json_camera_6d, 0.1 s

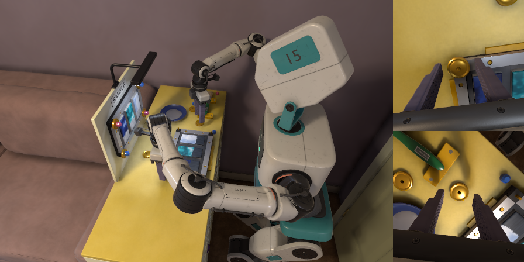R 15 -72 1278, 0 72 69, 34 65 -68, 53. L -128 160 1057, 0 72 69, 16 -68 71, 60. Base. Camera 884, 0 -72 -69
{"right": {"position": [0.015, -0.072, 1.278], "rotation": [0.939, -0.237, 0.250, 0.344, 0.652, -0.676], "gripper": 0.053}, "left": {"position": [-0.128, 0.160, 1.057], "rotation": [-0.986, -0.111, 0.122, 0.165, -0.685, 0.710], "gripper": 0.060}, "base": [0.000, 0.000, 0.000]}

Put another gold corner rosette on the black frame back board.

{"right": {"position": [0.015, -0.073, 1.278], "rotation": [0.939, -0.237, 0.250, 0.344, 0.652, -0.676], "gripper": 0.053}, "left": {"position": [-0.129, 0.149, 1.048], "rotation": [-0.986, -0.111, 0.122, 0.165, -0.685, 0.709], "gripper": 0.060}, "base": [0.000, 0.000, 0.000]}
